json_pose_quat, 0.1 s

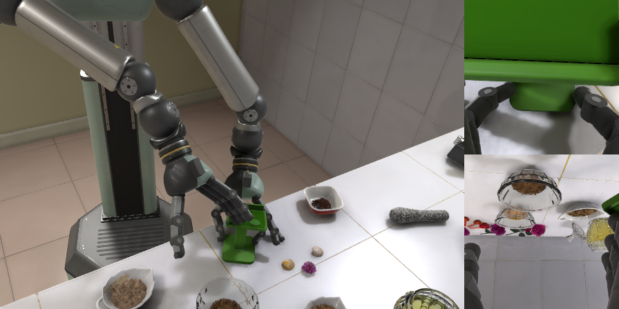R 741 195 148, 67 34 -66, -49 87 -5, 126, tips 0 -75 145, 23 74 147, 0 74 147, -23 74 147. L 649 281 20, 72 -18 -67, -27 -96 -3, 60, tips 0 43 145, 23 -79 145, 0 -34 146, -23 -93 137. Camera 1257 89 718, -78 20 -60, 20 98 7
{"right": {"position": [0.741, 0.195, 0.148], "rotation": [0.406, -0.242, 0.877, 0.083], "gripper": 0.126, "thumb": [0.000, -0.075, 0.145], "index": [0.023, 0.074, 0.147], "middle": [0.000, 0.074, 0.147], "ring": [-0.023, 0.074, 0.147]}, "left": {"position": [0.649, 0.281, 0.020], "rotation": [0.040, 0.904, -0.129, 0.405], "gripper": 0.060, "thumb": [0.000, 0.043, 0.145], "index": [0.023, -0.079, 0.145], "middle": [0.000, -0.034, 0.146], "ring": [-0.023, -0.093, 0.137]}}

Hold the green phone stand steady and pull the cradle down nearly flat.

{"right": {"position": [0.745, 0.195, 0.142], "rotation": [0.406, -0.242, 0.877, 0.082], "index": [0.023, 0.071, 0.148]}, "left": {"position": [0.648, 0.280, 0.015], "rotation": [0.051, 0.906, -0.125, 0.401], "gripper": 0.043, "thumb": [0.000, 0.021, 0.141], "middle": [0.000, -0.004, 0.137], "ring": [-0.023, -0.089, 0.140]}}
